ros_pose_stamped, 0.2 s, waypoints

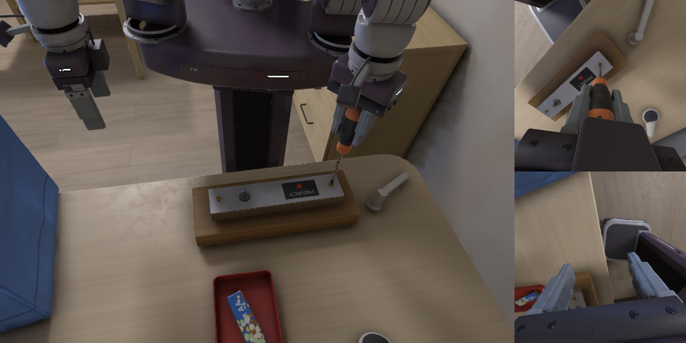R 277 -239 235, -1 0 -100, -97 -26 1, 75. L 286 199 232, -1 1 -100, 61 79 0, 30. Base. Camera 694 69 621, -62 -4 -79, -9 100 2
right_pose: {position: {x: 0.2767, y: -0.2386, z: 0.2348}, orientation: {x: 0.793, y: -0.610, z: -0.005, w: 0.004}}
right_gripper: {position: 0.0747}
left_pose: {position: {x: 0.2862, y: 0.1986, z: 0.2322}, orientation: {x: -0.323, y: -0.946, z: -0.002, w: 0.003}}
left_gripper: {position: 0.0296}
base: {forward: 0.0000, left: 0.0000, turn_left: 0.000}

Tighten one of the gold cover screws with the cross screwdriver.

right_pose: {position: {x: 0.2767, y: -0.2388, z: 0.2347}, orientation: {x: 0.793, y: -0.610, z: -0.005, w: 0.004}}
left_pose: {position: {x: 0.2867, y: 0.1985, z: 0.2306}, orientation: {x: -0.323, y: -0.946, z: -0.002, w: 0.004}}
left_gripper: {position: 0.0207}
base: {forward: 0.0001, left: -0.0001, turn_left: 0.000}
